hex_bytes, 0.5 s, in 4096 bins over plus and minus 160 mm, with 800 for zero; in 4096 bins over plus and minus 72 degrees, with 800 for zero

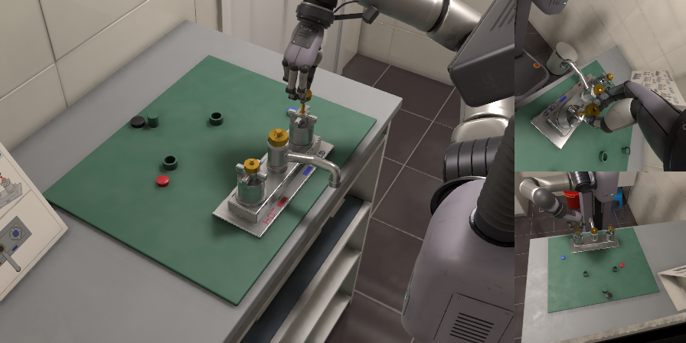R 88 660 854, 0 100 0, -48 0 -88, 17, tips 11 24 104, 20 55 106, 5 52 105, -9 36 47. Camera 815, 1 71 70, 100 -1 0

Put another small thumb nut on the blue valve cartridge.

8037FC8D87FF80180DFA1800800800800800800800800800800800800
